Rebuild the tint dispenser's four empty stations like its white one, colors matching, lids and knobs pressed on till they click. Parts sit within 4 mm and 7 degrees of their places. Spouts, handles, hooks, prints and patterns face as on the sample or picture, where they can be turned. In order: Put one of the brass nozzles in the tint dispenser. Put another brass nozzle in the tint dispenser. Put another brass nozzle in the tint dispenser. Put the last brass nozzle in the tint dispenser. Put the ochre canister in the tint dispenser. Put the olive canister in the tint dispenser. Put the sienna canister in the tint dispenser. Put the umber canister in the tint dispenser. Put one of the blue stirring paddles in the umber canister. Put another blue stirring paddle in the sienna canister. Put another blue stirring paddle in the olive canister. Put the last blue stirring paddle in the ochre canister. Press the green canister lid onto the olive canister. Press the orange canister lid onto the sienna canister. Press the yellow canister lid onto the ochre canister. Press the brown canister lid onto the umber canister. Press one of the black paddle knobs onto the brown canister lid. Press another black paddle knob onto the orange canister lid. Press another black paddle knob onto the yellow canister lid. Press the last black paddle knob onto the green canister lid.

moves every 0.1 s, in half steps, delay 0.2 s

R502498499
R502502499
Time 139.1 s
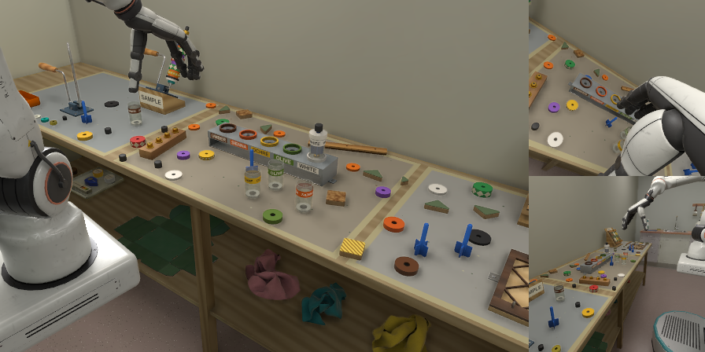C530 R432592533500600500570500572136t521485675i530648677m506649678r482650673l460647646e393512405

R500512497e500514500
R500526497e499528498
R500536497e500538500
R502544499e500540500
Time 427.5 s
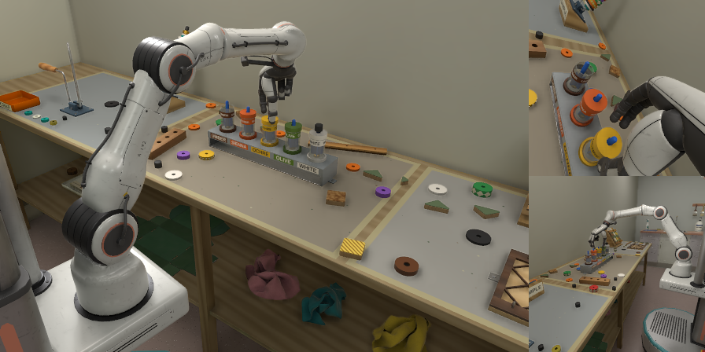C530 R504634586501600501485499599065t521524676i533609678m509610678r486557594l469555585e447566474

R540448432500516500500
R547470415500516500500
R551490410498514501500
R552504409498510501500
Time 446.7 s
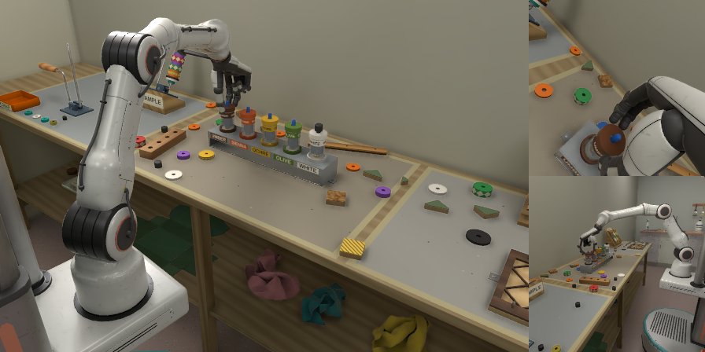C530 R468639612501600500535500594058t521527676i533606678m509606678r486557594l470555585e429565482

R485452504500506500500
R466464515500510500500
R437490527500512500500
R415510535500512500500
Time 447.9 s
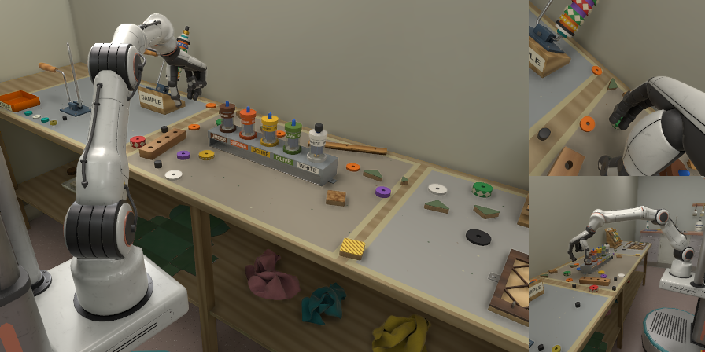C530 R428642631501600500550500586058t521527676i533606678m509606678r486557594l470555585e416574495

R423562532500510500500
R435568527502508499500
R460560517503504500500
R482544507501502502500
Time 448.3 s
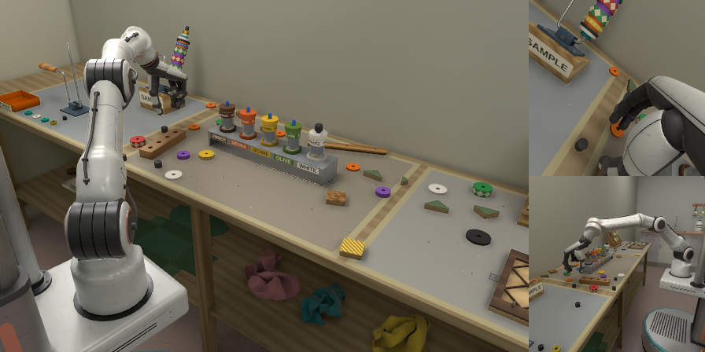C530 R412652639500600500556500583058t521527676i533606678m509606678r486557594l470555585e407585505

R497522500
hold
hold
hold
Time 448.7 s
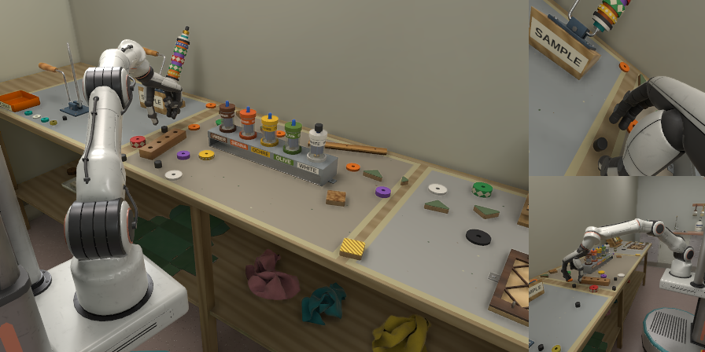C530 R406663642500600500558500582058t521527676i533606678m509606678r486557594l470555585e404591509

R499514498t500502500i500497500m500498500
R496530498t500508500i500492500m500492500
R496536498t500511500i500489500m500489500
R499530498t500507499i500497499m500497499r500500499l500500499
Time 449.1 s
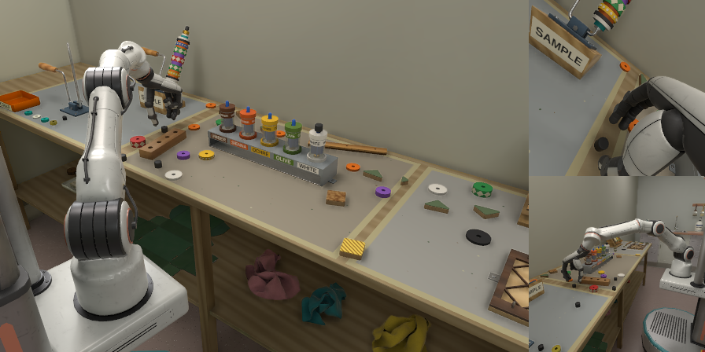C530 R406665642500600500558500582056t521528676i533605678m509605678r486557594l470555585e404591509

R500522497t500499500i500499500m500499500r499500500l501500500
R500514497t500501500i500498500m500498500l501500500
R500504497t500501501
hold
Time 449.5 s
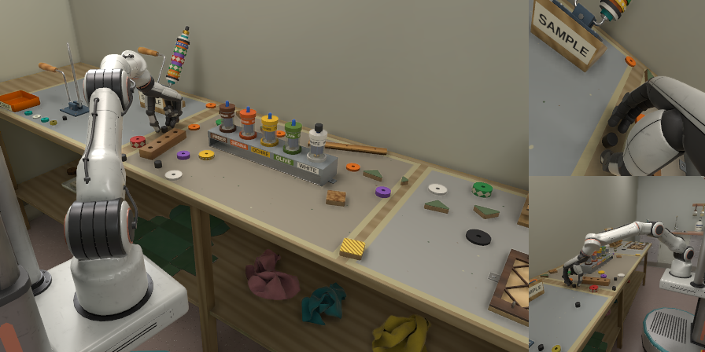C530 R405672642500600500558500582043t521535676i534598678m509599677r486557593l470555584e404593510

Rt500505499i500497499m500498499
Rt501517496i499491498m499492498r500501496l500501497
Rt500504500i500497500m500497500r501500500l500501500
R499498498i500498501m500498501r500500501l500500501
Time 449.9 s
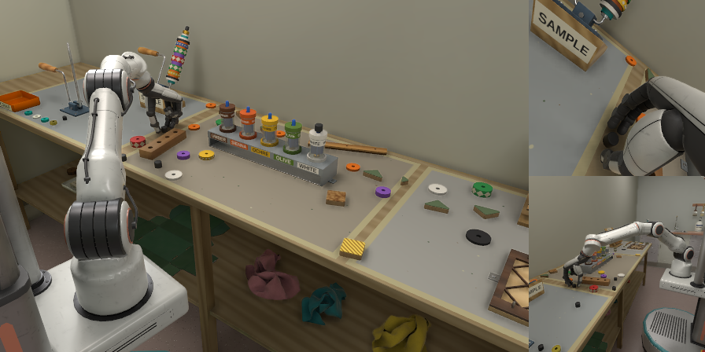C530 R405672642500600500558500582034t522539676i533594677m509594677r485557594l470555585e404593510

Rt499496502i501500501m500498501
Rt500501501i500497501m500497501r500500501
Rt500504500i500496500m500496500
Rt500504500i500495500m500496500
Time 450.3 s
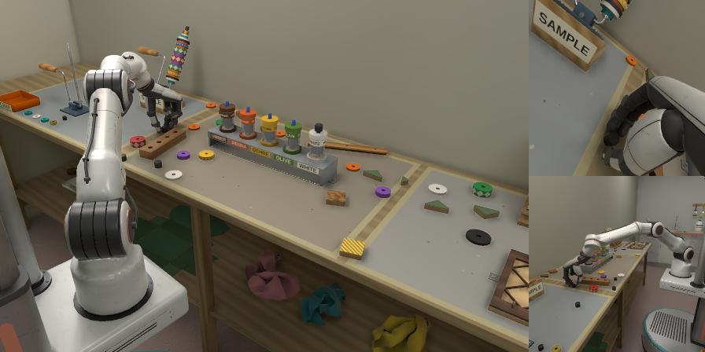C530 R405672642500600500558500582027t521542676i533590678m509591677r486557594l470556585e404593510

Rt500504500i500494500m500495500
Rt500504500i500495500m500496500
Rt500499500i500499500m500499500
Rt500507498i499497499m500498499r500500498l500500498
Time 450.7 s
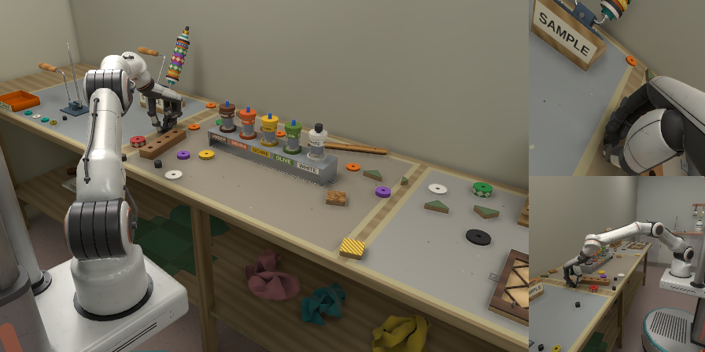C530 R405672642500600500558500582017t522546677i534584678m509585678r486557594l470556585e404593510

Rt501514496i499494498m500495498r500500496l501500496
Rt502518495i499492497m499493497r500500496
Rr500500496l501501496
Rt501517495i498491497m499491496r500500496l501501496
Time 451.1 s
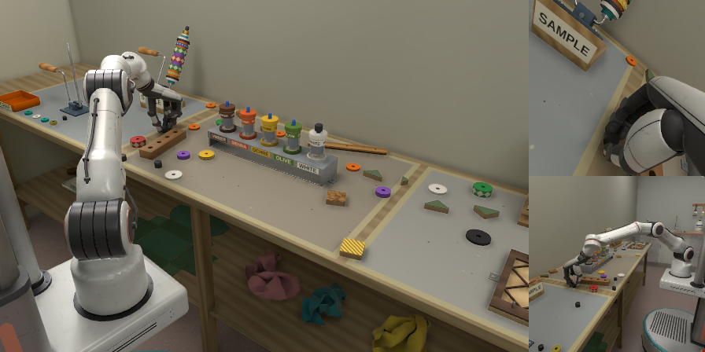C530 R405672642500600500558500582015t521548676i534583678m509584678r486557591l470556582e404593510

Rr500500496
Rr500501496l500501497
Rm500492497r500501496l500501497
hold
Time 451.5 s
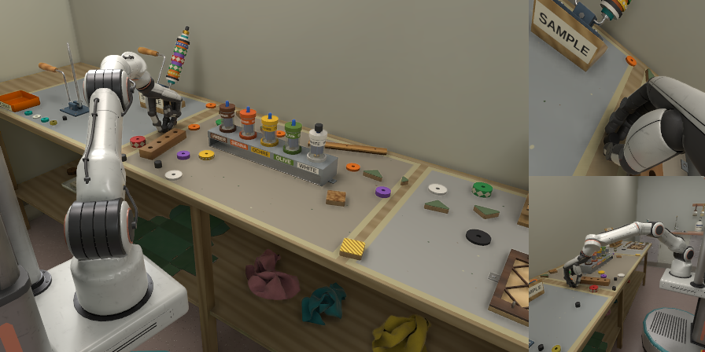C530 R405672642500600500558500582013t521549676i534583678m508584677r486557587l470557578e404593510

Rr499501496l500501497
hold
hold
Rr500502498l500501498
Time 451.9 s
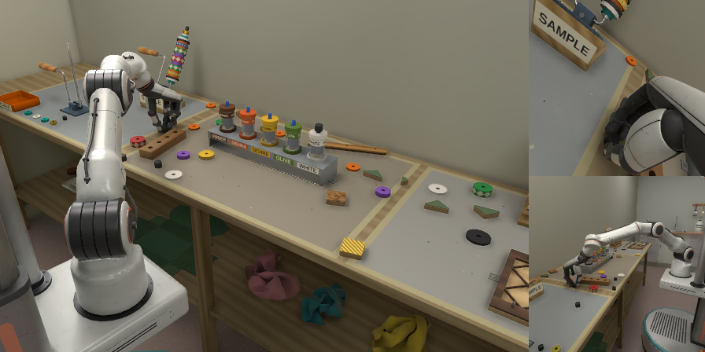C530 R405672642500600500558500582013t521549676i534583678m508584678r486558582l469558574e404593510

hold
hold
Rr499502499
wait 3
R500476497
R503450495500498500500
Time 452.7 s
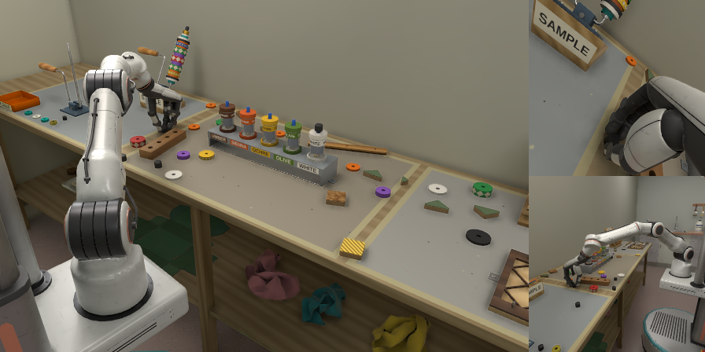C530 R405672642500600500558500582013t521549676i534583678m508584678r485561579l469560572e404593510

R515422490
R530414483500496500500
R550412475500494500500
R564420468
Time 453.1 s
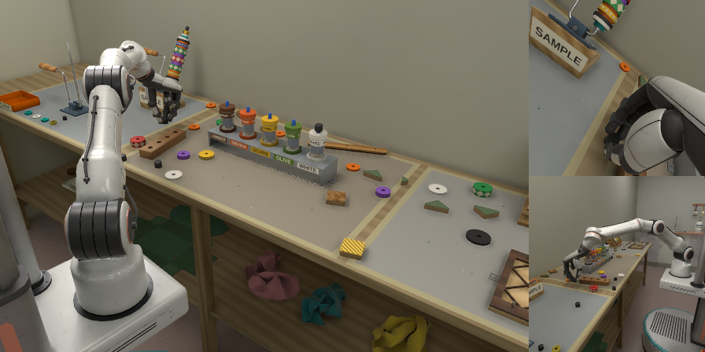C530 R407661641500600500557499582013t521549676i534583678m508584678r485561579l469560572e405590509

R574430464500496500500
R578440460500496500500
R584448458500496500500
R587452455
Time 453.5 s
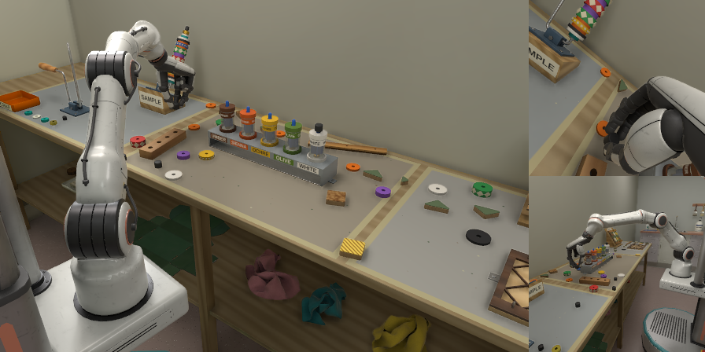C530 R422645634501600501553499585013t521549676i534583678m508584678r485561579l469560572e411579501

R587458455498498501500
R590460456
R590464456500498500500
R587464455500496500500
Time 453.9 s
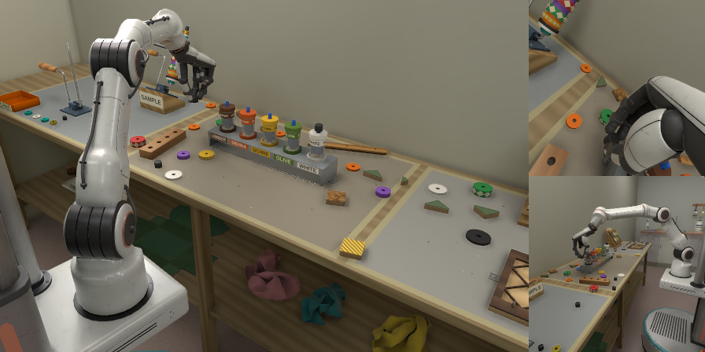C530 R438636626500600501552499586013t521549676i534583678m508584678r485561579l469560572e418571491

R589468454499496498500
R586476456499498498500
R568490466499498498500
R544502478
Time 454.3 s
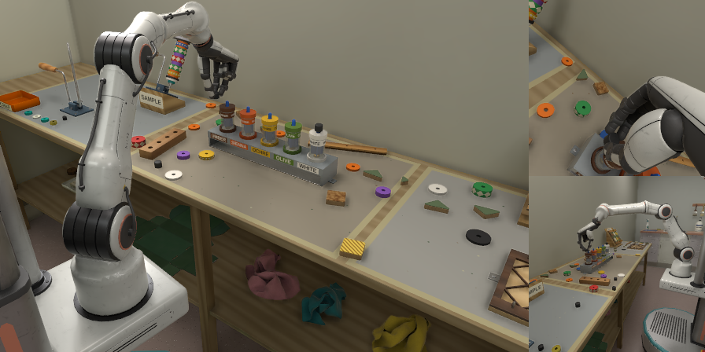C530 R460629616500600501549499587013t521549676i534583678m508584678r485561579l469560572e425566484

R520504489500498500500
hold
hold
hold
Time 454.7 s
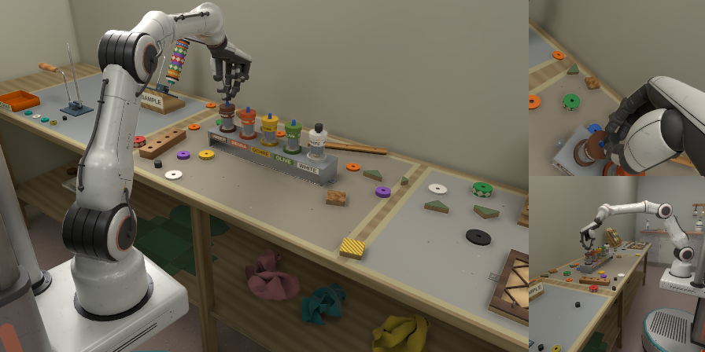C530 R468629612500600501548499588013t521549676i534583678m508584678r485561579l469560572e428564481

R499506498
R496514498
R497516497
R500512497
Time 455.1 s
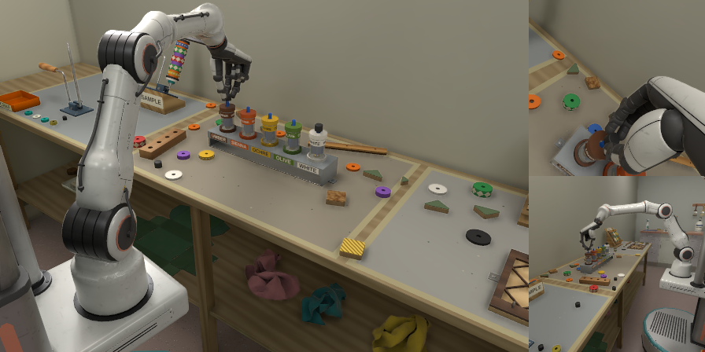C530 R468630612500600501548499588013t521549676i534583678m508584678r485561579l469560572e428564481

R500510497
R500512497
hold
R500506497
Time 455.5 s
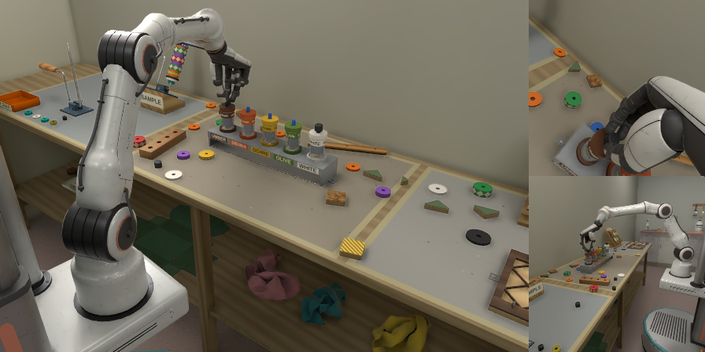C530 R468633612500600500548499588013t521549676i534583678m508584678r485561579l469560572e428564481

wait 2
R500510497t503526491i498487495m500487494r500500501l501500501
R500512497t504533487i497483494m500484492
R499514496t504534486i497483493m499483492
R499518496r500500499
R500520497
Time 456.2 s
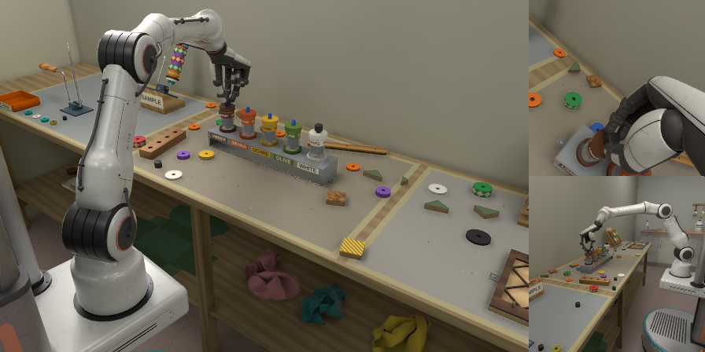C530 R468633612500600501548499588013t521549676i534582678m509583677r485561580l469560572e428564481

R500524497
R502526496
R501528494
R500532497
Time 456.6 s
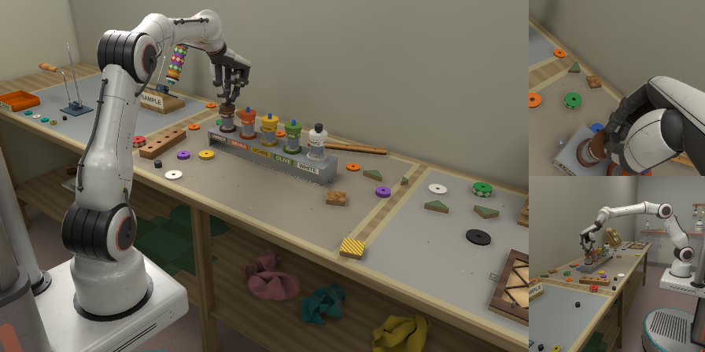C530 R468633612501600502548498588011t521550676i534581677m508583677r486561580l469560573e428564481

R500534497
R500538497
hold
R499534496
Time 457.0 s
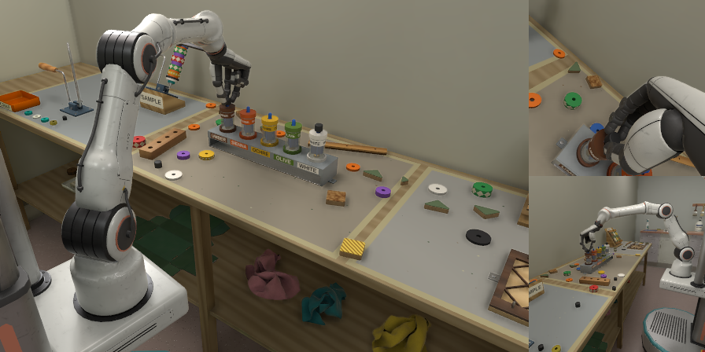C530 R468633612501600502548498588011t521550676i534581677m508583677r486561580l469560573e428564481

R502524496
R502516496
R500508497
R499498496
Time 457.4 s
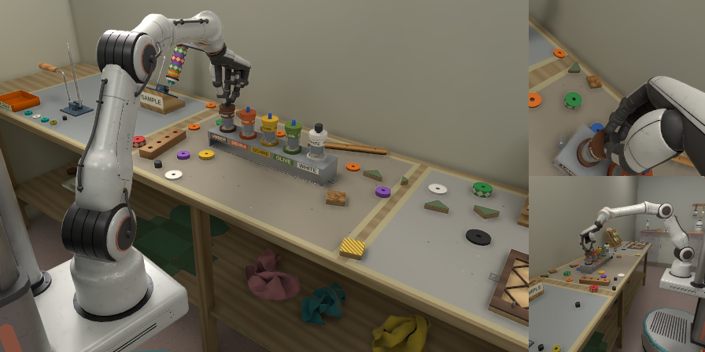C530 R468634612501600502548498588011t521550676i534581677m508583677r486561580l469560573e428564481

R501490494
R500482497
R500476497
hold
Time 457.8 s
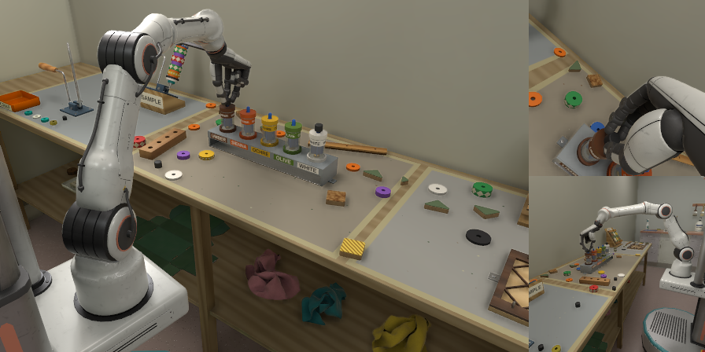C530 R468633612500600501548499588011t521550676i534581677m508583677r486561580l469560573e428564481

hold
R500498497
hold
R500498497
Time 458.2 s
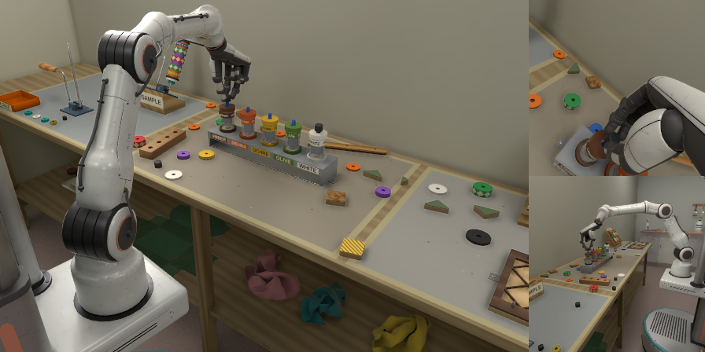C530 R468630612500600500548499588011t521550676i534581677m508583677r486561580l469560573e428564481

R499504498
R499512498
R499516498
R499514498
R499508498
R500504497
